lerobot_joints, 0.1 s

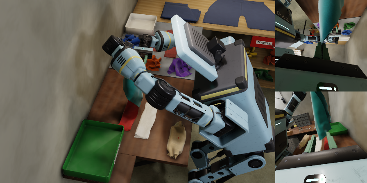R joints 87 58 -53 96 -24 62 -79, 517 -180 224, -3 100 -4, 100 3 0, 36. L joints 156 18 -107 60 -11 88 105, 514 10 412, -34 -68 -65, 87 -48 4, 2. Torso joints 353. Base. Camera 260 1348 1387, 13 -74 -67, -98 -20 3
{"right_j1.pos": 87.5, "right_j2.pos": 57.8, "right_j3.pos": -52.9, "right_j4.pos": 95.9, "right_j5.pos": -24.0, "right_j6.pos": 61.7, "right_j7.pos": -78.5, "right_grip.pos": 32, "left_j1.pos": 156.1, "left_j2.pos": 17.6, "left_j3.pos": -106.7, "left_j4.pos": 59.9, "left_j5.pos": -10.8, "left_j6.pos": 87.8, "left_j7.pos": 105.3, "left_grip.pos": 2, "t1.pos": 352.9, "forward.pos": 0.0, "left.pos": 0.0, "turn_left.pos": 0.0}

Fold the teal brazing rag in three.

{"right_j1.pos": 87.5, "right_j2.pos": 57.7, "right_j3.pos": -52.9, "right_j4.pos": 95.9, "right_j5.pos": -24.0, "right_j6.pos": 61.7, "right_j7.pos": -78.5, "right_grip.pos": 32, "left_j1.pos": 156.1, "left_j2.pos": 17.6, "left_j3.pos": -106.7, "left_j4.pos": 59.9, "left_j5.pos": -10.8, "left_j6.pos": 87.8, "left_j7.pos": 105.4, "left_grip.pos": 0, "t1.pos": 352.9, "forward.pos": 0.0, "left.pos": 0.0, "turn_left.pos": 0.0}
